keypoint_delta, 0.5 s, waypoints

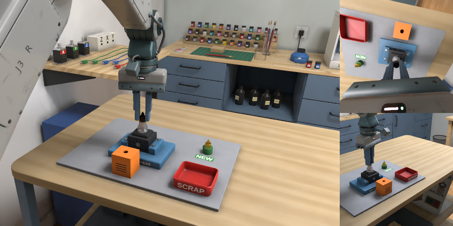R -57 316 688, 0 100 -1, -100 0 9, 15. Camera 1239, 2 41 91, 100 -4 0

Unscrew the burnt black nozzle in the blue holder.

R501498501473500521524500480
